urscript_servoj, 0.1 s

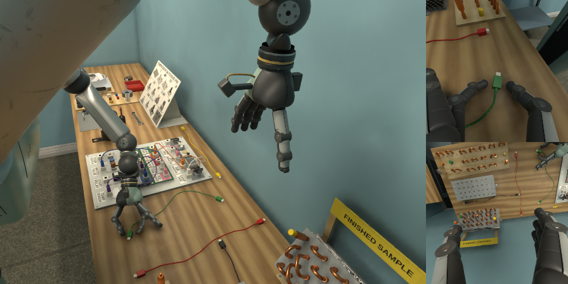R joints 141 20 -127 93 -72 46 65, 540 -147 522, 0 0 -100, 0 100 0, 126, tips 0 -75 145, 23 74 147, 0 74 147, -23 74 147. L joints 38 61 -94 97 -31 20 96, 285 177 18, -16 -73 -66, -96 27 -6, 32, tips 0 26 145, 23 -102 129, 0 -24 147, -23 -101 131. Torso joints 926. Base. Camera 262 -539 807, 34 78 -53, 92 -38 5
servoj([2.4592, 0.3467, -2.2219, 1.6314, -1.2542, 0.7999, 1.1363]) # right
rq_move(0) # right
set_thumb([0.000, -0.075, 0.145]) # right
set_index([0.023, 0.074, 0.147]) # right
set_middle([0.000, 0.074, 0.147]) # right
set_ring([-0.023, 0.074, 0.147]) # right
servoj([0.6589, 1.0667, -1.6331, 1.6969, -0.5425, 0.3431, 1.6698]) # left
rq_move(190) # left
set_thumb([0.000, 0.026, 0.145]) # left
set_index([0.023, -0.102, 0.129]) # left
set_middle([0.000, -0.024, 0.147]) # left
set_ring([-0.023, -0.101, 0.131]) # left
set_torso([0.926])
set_base([0.000, 0.000, 0.0000])

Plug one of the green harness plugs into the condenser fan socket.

servoj([2.4598, 0.3468, -2.2214, 1.6323, -1.2543, 0.7999, 1.1371]) # right
servoj([0.6579, 1.0657, -1.6336, 1.6963, -0.5401, 0.3420, 1.6678]) # left
rq_move(215) # left
set_thumb([0.000, 0.019, 0.145]) # left
set_index([0.023, -0.103, 0.129]) # left
set_middle([0.000, -0.017, 0.147]) # left
set_ring([-0.023, -0.103, 0.128]) # left
set_base([0.000, 0.000, -0.0001])
